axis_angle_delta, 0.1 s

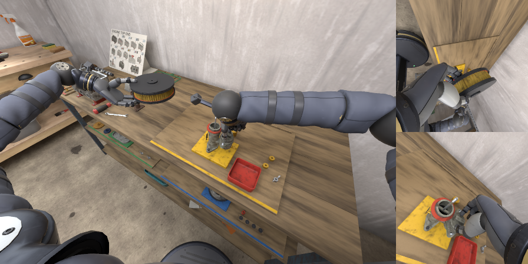R 525 1 139, 0 0 -100, 95 -32 0, 14, tips 15 26 124, 15 67 125, 7 43 74, -10 40 66, -22 39 60. L 565 366 256, 33 -93 17, -6 16 99, 42, tips 15 -19 124, 21 -76 125, 4 -76 125, -13 -75 121, -28 -72 109. Base. Camera 129 20 540, 67 17 -72, 24 -97 0

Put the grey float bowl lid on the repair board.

right position: 0.0 0.0 0.0; gripper: 0.7; thumb: 0.0 0.4 0.0; index: 0.0 -0.4 0.0; middle: 0.0 0.0 0.0; ring: 0.0 0.0 0.0; little: 0.0 0.0 0.0
left position: 0.0 0.0 0.1; rotation: -0.88 -0.47 -0.01 0.4; gripper: 2.7; thumb: -0.1 -2.2 -0.6; index: 0.0 1.2 -0.2; middle: 0.1 0.9 -0.3; ring: 0.0 0.3 0.0; little: 0.1 0.1 0.0
